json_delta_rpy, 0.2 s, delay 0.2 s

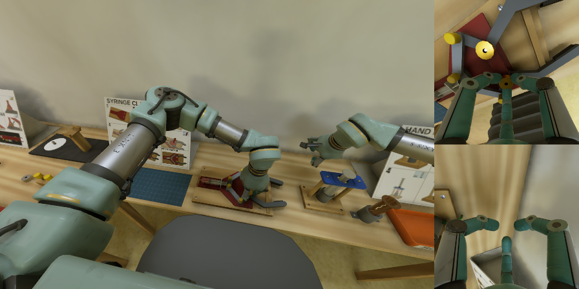R 572 -324 120, 44 -8 -89, 80 -42 43, 29, tips 0 -22 133, 19 11 132, -19 11 133. L 390 -63 57, 0 0 -100, 3 -100 0, 19, tips 0 17 145, 15 -10 145, -15 -8 145. Base. Camera 106 12 580, 70 12 -71, 17 -98 0

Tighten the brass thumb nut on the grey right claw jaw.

{"right": {"grip": 0.21}, "left": {"position": {"x": -0.1, "y": 0.4, "z": 0.5}, "rotation": {"roll": 0.1, "pitch": 0.1, "yaw": -22.9}, "grip": 0.03}}
